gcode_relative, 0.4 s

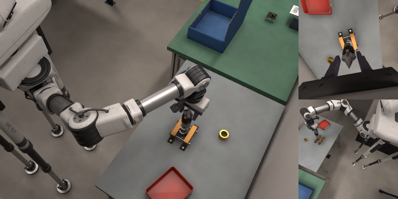R 781 157 1014, -1 0 -100, -98 20 1, 48. Base. Camera 867 -364 1932, -23 47 -85, 90 43 0

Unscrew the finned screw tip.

G91 G1 X0.3 Y0.0 Z0.4 A0.0 B-0.1 C-0.7 S7.5
